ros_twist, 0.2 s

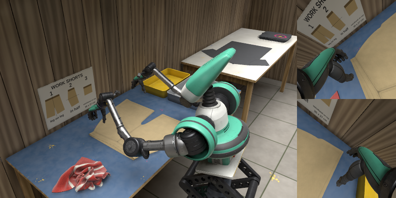R 700 -321 144, 0 0 -100, 99 -14 0, 96, tips 15 -12 123, 21 106 124, 4 106 125, -13 107 122, -28 104 102. L 702 115 145, 0 0 -100, -99 14 0, 57, tips 15 -11 124, 21 -83 125, 4 -83 125, -12 -83 122, -27 -85 109. Base. Camera -245 1096 1035, 45 -74 -50, -86 -51 -3

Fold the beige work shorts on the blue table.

right_twist: {linear: {x: 0.001, y: 0.000, z: -0.087}, angular: {x: 0.00, y: 0.00, z: 0.00}}
right_gripper: {position: 0.096}
right_thumb: {thumb_x: 0.000, thumb_y: 0.000, thumb_z: 0.000}
right_index: {index_x: 0.000, index_y: 0.000, index_z: 0.000}
right_middle: {middle_x: 0.000, middle_y: 0.000, middle_z: 0.000}
right_ring: {ring_x: 0.000, ring_y: 0.000, ring_z: 0.000}
right_little: {little_x: 0.000, little_y: 0.000, little_z: 0.000}
left_twist: {linear: {x: 0.002, y: -0.001, z: -0.087}, angular: {x: 0.00, y: 0.00, z: 0.00}}
left_gripper: {position: 0.057}
left_thumb: {thumb_x: 0.000, thumb_y: 0.000, thumb_z: 0.000}
left_index: {index_x: 0.000, index_y: 0.000, index_z: 0.000}
left_middle: {middle_x: 0.000, middle_y: 0.000, middle_z: 0.000}
left_ring: {ring_x: 0.000, ring_y: 0.000, ring_z: 0.000}
left_little: {little_x: 0.000, little_y: 0.000, little_z: 0.000}
cmd_vel: {linear: {x: 0.000, y: 0.000}, angular: {z: 0.00}}
